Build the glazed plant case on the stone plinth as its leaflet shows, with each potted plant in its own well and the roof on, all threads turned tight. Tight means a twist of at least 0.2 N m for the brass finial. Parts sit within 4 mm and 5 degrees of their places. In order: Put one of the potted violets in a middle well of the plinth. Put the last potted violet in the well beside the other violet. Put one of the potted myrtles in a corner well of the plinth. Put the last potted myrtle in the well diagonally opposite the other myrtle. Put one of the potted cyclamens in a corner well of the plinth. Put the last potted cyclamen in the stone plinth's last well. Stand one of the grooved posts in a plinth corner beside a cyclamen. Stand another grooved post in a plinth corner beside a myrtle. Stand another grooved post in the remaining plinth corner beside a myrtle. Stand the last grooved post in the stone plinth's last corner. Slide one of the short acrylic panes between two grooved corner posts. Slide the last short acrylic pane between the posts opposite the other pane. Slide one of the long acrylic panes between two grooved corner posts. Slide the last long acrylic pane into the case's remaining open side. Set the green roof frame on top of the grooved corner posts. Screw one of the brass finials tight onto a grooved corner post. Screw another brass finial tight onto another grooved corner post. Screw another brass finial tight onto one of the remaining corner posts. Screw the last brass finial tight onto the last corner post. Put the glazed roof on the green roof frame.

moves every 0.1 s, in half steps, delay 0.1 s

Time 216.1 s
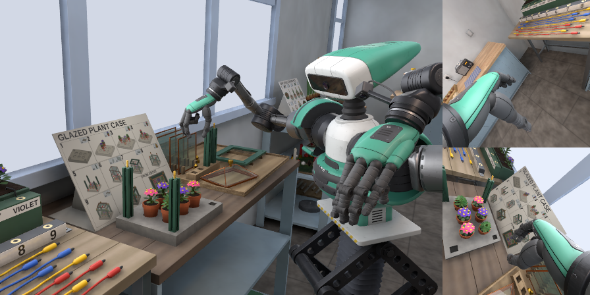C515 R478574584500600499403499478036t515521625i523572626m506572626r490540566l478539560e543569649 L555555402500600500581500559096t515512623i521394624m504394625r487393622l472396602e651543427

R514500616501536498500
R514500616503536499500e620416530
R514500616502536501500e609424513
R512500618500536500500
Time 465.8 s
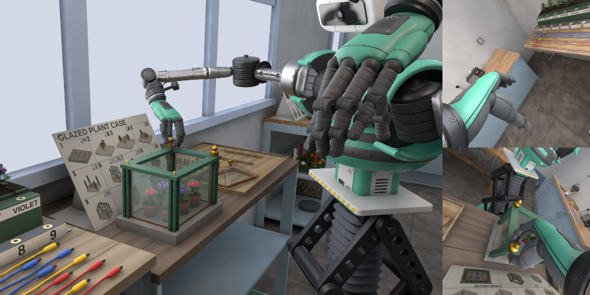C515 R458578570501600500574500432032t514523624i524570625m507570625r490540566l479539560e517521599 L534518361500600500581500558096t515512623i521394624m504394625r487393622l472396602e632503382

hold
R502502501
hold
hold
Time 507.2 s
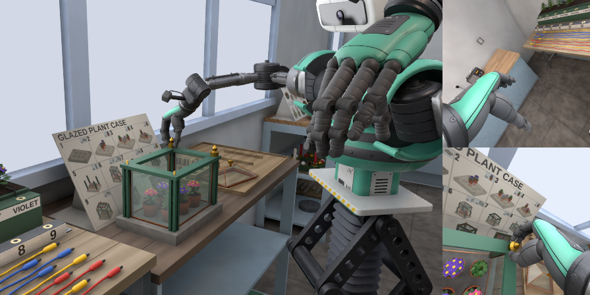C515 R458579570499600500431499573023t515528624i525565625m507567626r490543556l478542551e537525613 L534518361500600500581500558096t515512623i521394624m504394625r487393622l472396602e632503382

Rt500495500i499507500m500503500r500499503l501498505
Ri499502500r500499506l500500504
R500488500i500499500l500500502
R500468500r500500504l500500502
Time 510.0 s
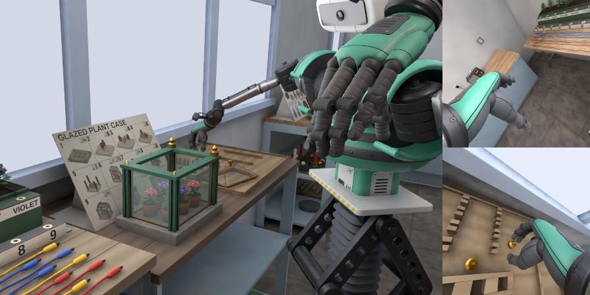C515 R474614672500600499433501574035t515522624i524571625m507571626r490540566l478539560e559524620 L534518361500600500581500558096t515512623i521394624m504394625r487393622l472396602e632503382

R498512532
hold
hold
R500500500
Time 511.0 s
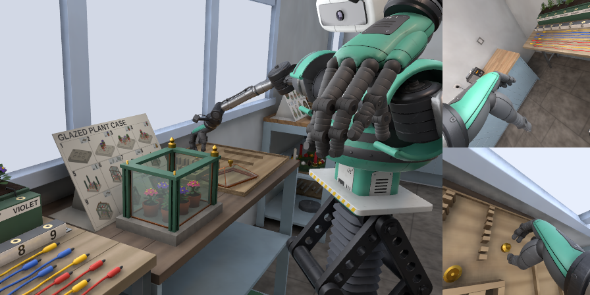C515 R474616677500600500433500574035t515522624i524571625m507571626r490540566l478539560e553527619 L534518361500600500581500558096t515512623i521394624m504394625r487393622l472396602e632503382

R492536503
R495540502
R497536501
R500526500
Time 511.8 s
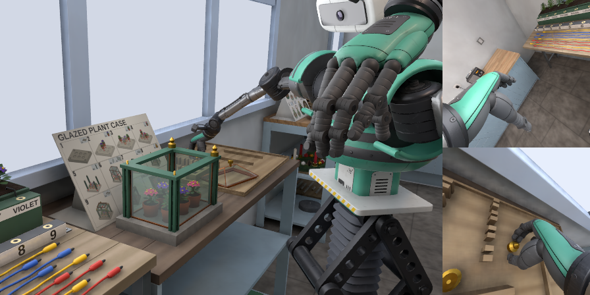C515 R473626678500600500433500574035t515522624i524571625m507571626r490540566l478539560e545532616 L534518361500600500581500558096t515512623i521394624m504394625r487393622l472396602e631503382

hold
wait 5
Rt500506500i500495500m500494500
Rt500511500i500490500
R500500500t500507500i500495500m500494500
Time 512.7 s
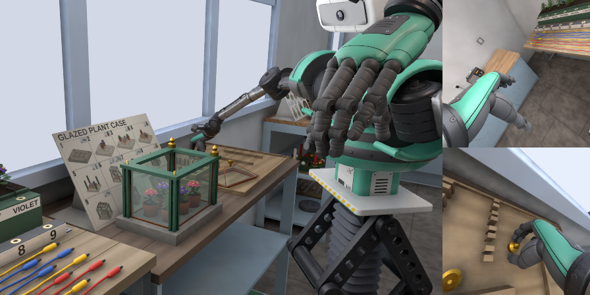C515 R473626678500600500433500574028t515525624i524568625m507568626r490540566l478539560e545532616 L534518361500600500581500558096t515512623i521394624m504394625r487393622l472396602e632503382

Rt500499500i500495500m500494500
Rt500503499i499498499m500498499r500500499
Rt501511497i499495499m500497498r500500497l501501498
Rt501515496m499497498
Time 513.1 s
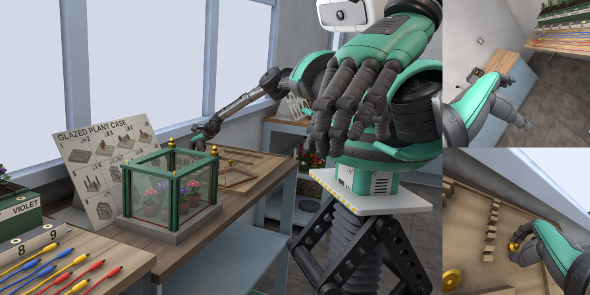C515 R473626678500600500433500574020t515528624i524563625m507564625r490540566l479539560e545532616 L534518361500600500581500558096t515512623i521394624m504394625r487393622l472396602e632503382

Rt501512496i499495498r500500497l501500497
Rt501512497i499493498m500494498r500500497l501500497
Rt501511497r500500497
Rr500500497l500500498
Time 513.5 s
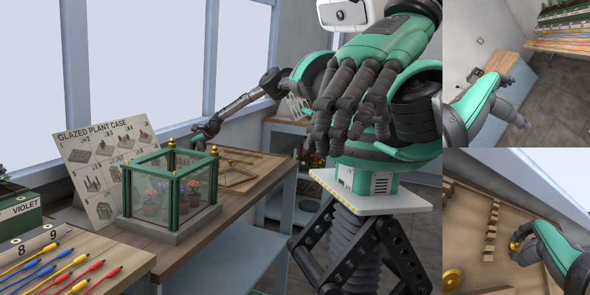C515 R473626678500600500433500574018t515531624i524564625m506564625r490540562l479539556e545532616 L534518361500600500581500558096t515512623i521394624m504394625r487393622l472396602e632503382

Rr500500497l500500498
hold
R500496500r500501498l500501498
R500480500
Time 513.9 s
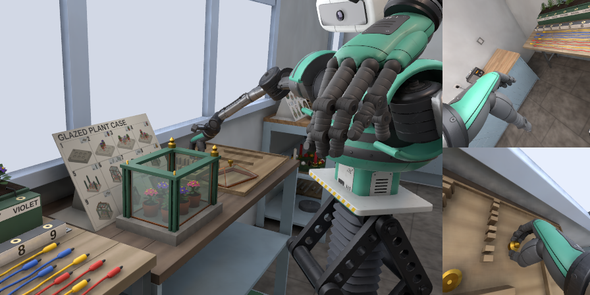C515 R473626678500600500433500574018t515531624i524563625m507564625r491540559l479540553e545532616 L534518361500600500581500558096t515512623i521394624m504394625r487393622l472396602e631503382

R500456500
R499430497r499501499l500501499
R498416490500496500500t501512497
R489416474500488500500t502514496i498492497m499493497r500501499l500501499
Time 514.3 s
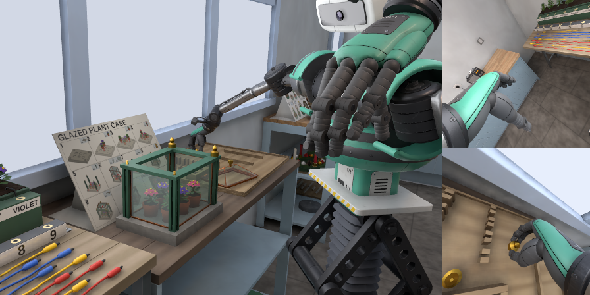C515 R472616678500600500433500574018t515531624i524563625m507564625r490541557l478541552e550528618 L534518361500600500581500558096t515512623i521394624m504394625r487393622l472396602e631503382

R481426453498480499500t502516495i498491497m499492497r500501499e547486511 Le502500501
R470436427498470499500t502517495
R463442411498464499500r500501499
R461444401500460500500r500501499
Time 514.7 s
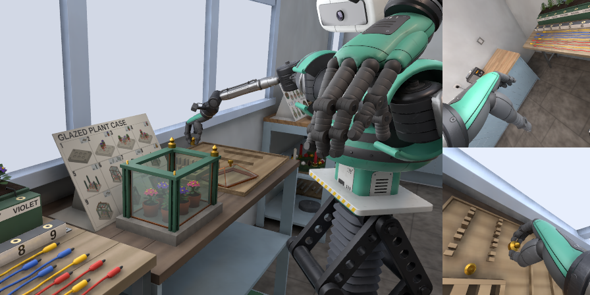C515 R468602667500600500422500563017t515531624i523563625m506563625r490542556l478542551e560524620 L534518361500600500581500558096t515512623i521394624m504394625r487393622l472396602e632503382

R459444401500458500500
R461444401498458499500
R461444401498458499500
R461444401498460499500
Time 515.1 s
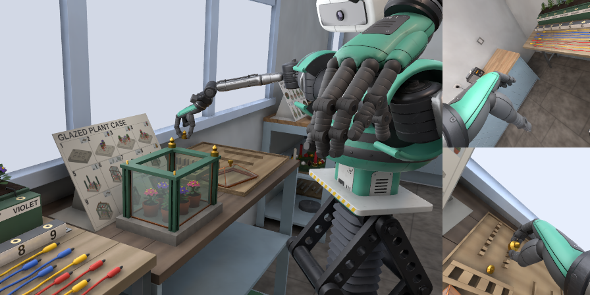C515 R460590648500600501408500539017t515531624i523563625m506563625r490543556l478542551e564523621 L534518361500600500581500558096t515512623i521394624m504394625r487393622l472396602e632503382

R459444401498460499500
R459444401498458499500
R459444401498458499500
R462444400498458499500
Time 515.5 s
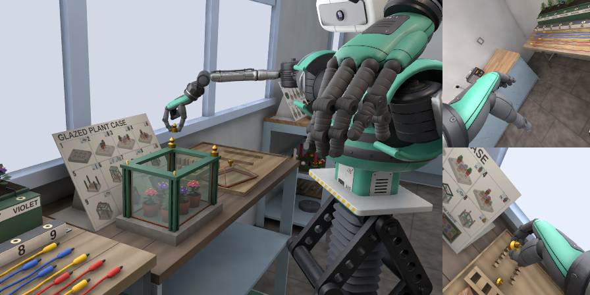C515 R452579628500600501401500511017t515531624i523563625m506563625r490543556l478542551e561523620 L534518361500600500581500558096t515512623i521394624m504394625r487393622l472396602e632503382

R464448400498460499500
R468454400500460500500
R471458399499460502500
R473462398497458501500
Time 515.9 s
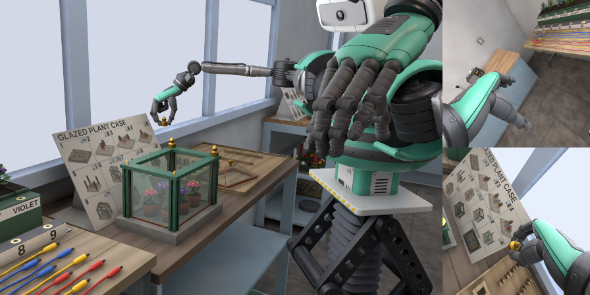C515 R445569608501600501401501483017t515531624i523563625m506563625r490543556l478542551e554523619 L534518361500600500581500558096t515512623i521394624m504394625r487393622l472396602e632503382

R476468397498458499500
R480476396500458500500
R483480395500460500500t501516495
R485484396498460499500e450494479
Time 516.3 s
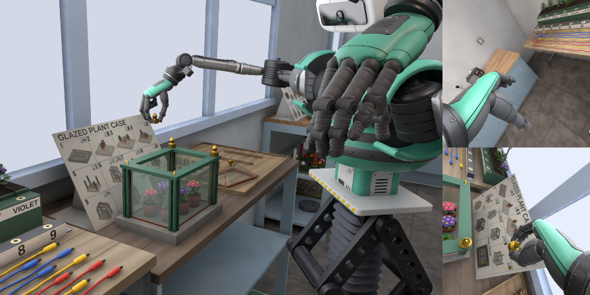C515 R441564587500600501410500456017t515531624i523563625m506563625r490543556l478542551e545523617 L534518361500600500581500558096t515512623i521394624m504394625r487393622l472396602e632503382

R485484396498460499500e447492476
R485482396500460500500e444492472
R486486394500458500500e442496467
R486484394498458499500e440494462
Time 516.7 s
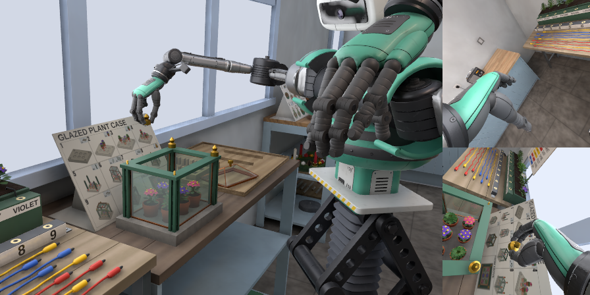C515 R438561566500600501426501432017t515531624i523563625m506563625r490543556l478542551e534521612 L534518361500600500581500558096t515512623i521394624m504394625r487393622l472396602e632502382

R486484394497460501500
R486484394500460500500
R487486395500460500500
R487484395500460500500
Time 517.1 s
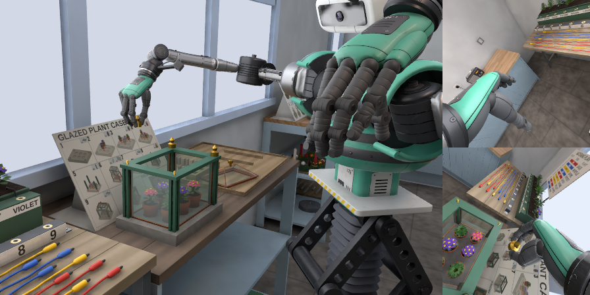C515 R435558545501600501449501414017t515531624i523563625m506563625r490543556l478542551e522520603 L534518361500600500581500558096t515512623i521394624m504394625r487393622l472396602e631503382

R488488400497462501500
R488496415497466501500
R492512436500474500500
R495534461500484500500
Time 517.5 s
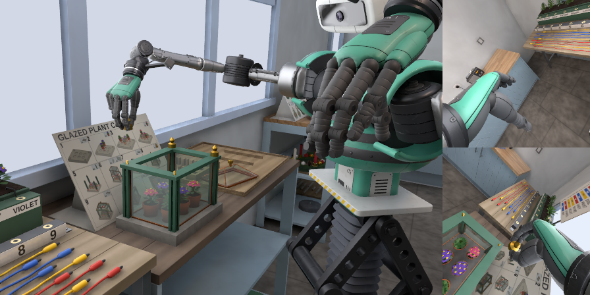C515 R432556526501600500472500404017t515531624i523563625m506563625r490543556l478542551e510520590 L534518361500600500581500558096t515512623i521394624m504394625r487393622l472396602e631503382

R498552480e490512487
R500556494499498502500
R503544499
R501526503
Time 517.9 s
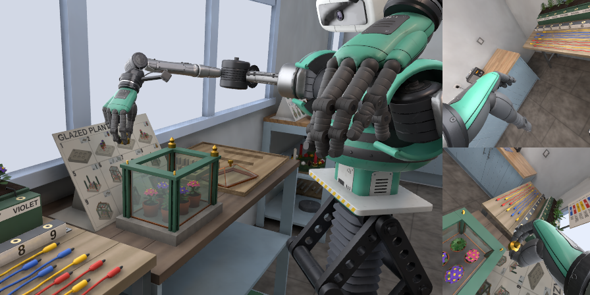C515 R432566522500600500477500403017t514531624i523563625m506563625r490543556l478542551e507523586 L534518361500600500581500558096t515512623i521394624m504394625r487393622l472396602e632503382

R500508500500500500500
hold
hold
hold
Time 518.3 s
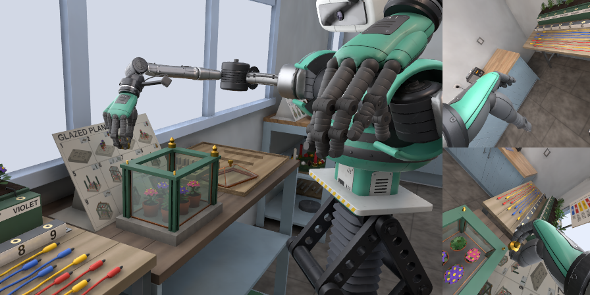C515 R432568522500600500477500403017t514531624i523563625m506563625r490543556l478542551e508524587 L534518361500600500581500558096t515512623i521394624m504394625r487393622l472396602e632503382

hold
R500502500
R502506501
R503510499
R503510499
R503512499
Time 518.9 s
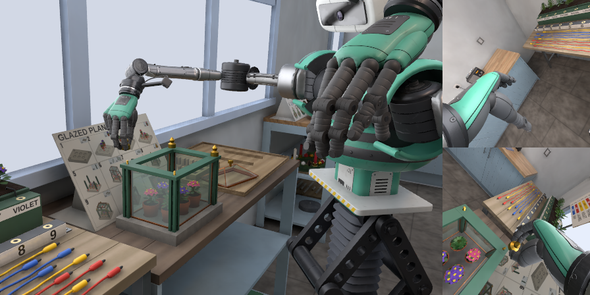C515 R432569522500600500477500403017t514531624i523563625m506563625r490543556l478542551e508525587 L534518361500600500581500558096t515512623i521394624m504394625r487393622l472396602e632503382

R503512499
R504512500
R503510499
R503510499
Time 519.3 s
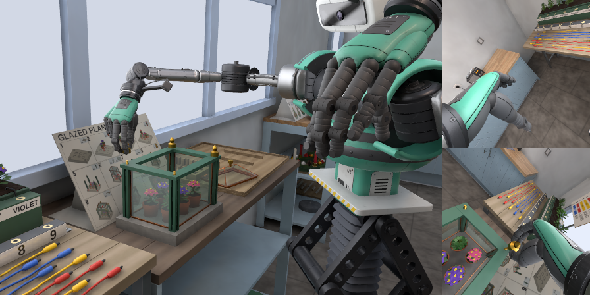C515 R433572522500600500477500403017t514531624i523563625m506563625r490543556l478542551e508526587 L534518361500600500581500558096t515512623i521394624m504394625r487393622l472396602e632503382

R503510499
R503512499
R503512499
R503512499
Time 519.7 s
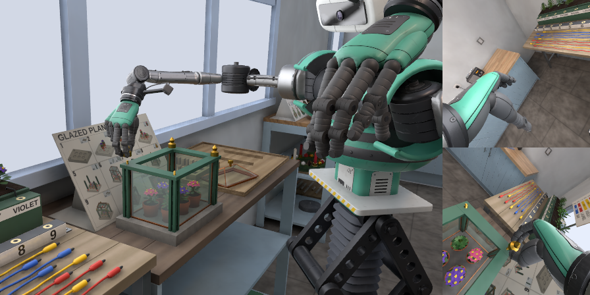C515 R433574522500600500477500403017t514531624i523563625m506563625r490543556l478542551e508527588 L534518361500600500581500558096t515512623i521394624m504394625r487393622l472396602e632503382

R502512501
R500512500
R500510500
R500510500
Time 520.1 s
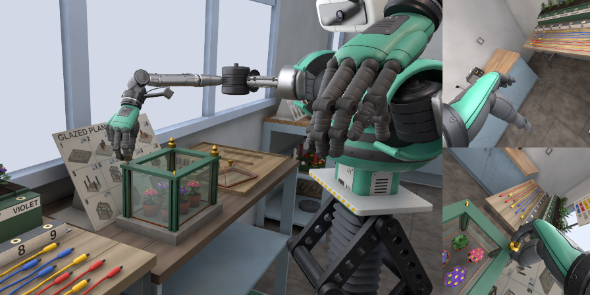C515 R433577521500600500477500403017t514531624i523563625m506563625r490543556l478542551e508528588 L534518361500600500581500558096t515512623i521394624m504394625r487393622l472396602e632503382

R500512500t501516495i499490497
R500512500
hold
R500498500
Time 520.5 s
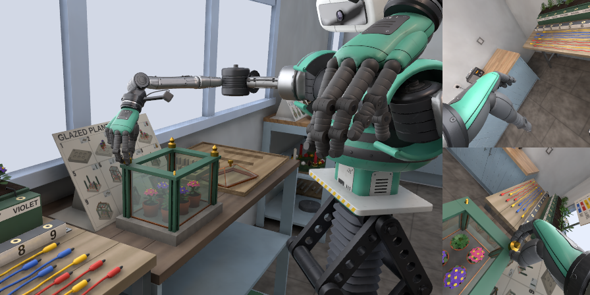C515 R433579521500600500477500403017t514531624i524563625m506563625r490543556l478542551e508529588 L534518361500600500581500558096t515512623i521394624m504394625r487393622l472396602e632503382

hold
hold
hold
hold
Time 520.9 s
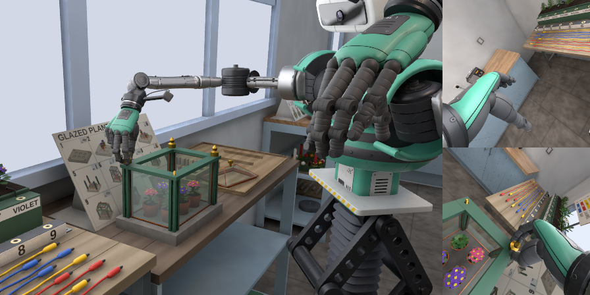C515 R433579521500600500477500403017t514531624i524563625m506563625r490543556l478542551e508529587 L534518361500600500581500558096t515512623i521394624m504394625r487393622l472396602e632503382

hold
R500500500500518500500
R500498500502542501500t502517495i498490497
R500498500502566501500m501493498
R501498498500582500500t503518494
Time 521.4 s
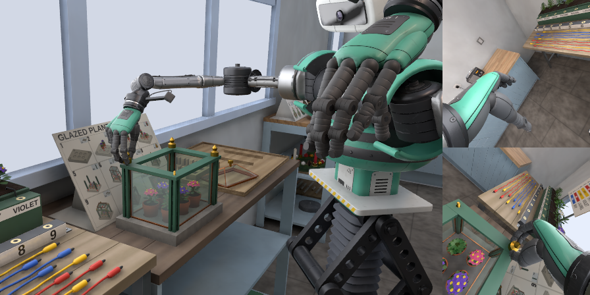C515 R433579521500600501459501409017t513531624i524562625m506563625r490543556l478542551e510528590 L534518361500600500581500558096t515512623i521394624m504394625r487393622l472396602e632503382

R501498498500592500500t504518494
R501500498500594500500
R501498498499594502500t504516495
R501498498500602500500
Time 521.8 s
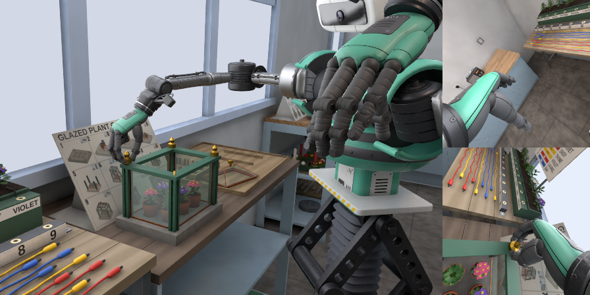C515 R433579521501600500414501449017t513531624i525562625m507563625r490543556l478542551e513525595 L534518361500600500581500558096t515512623i521394624m504394625r487393622l472396602e632503382

R498498499502610501500
R498498499502618501500e455494436
R498498499502622501500t505516495m499494497
R498498499502624501500
